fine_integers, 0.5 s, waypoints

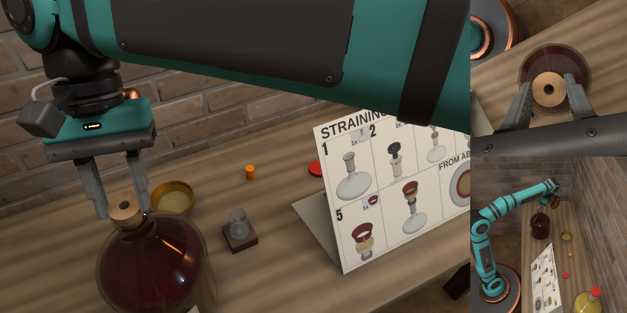R 524 298 312, -35 15 -93, 39 92 0, 39. Camera 236 294 619, 63 -34 -70, -54 -84 -7
52351,29797,31160,-5514,-27028,-1115,3946

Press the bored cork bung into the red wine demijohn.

52162,29796,29163,-5528,-27048,-1112,0
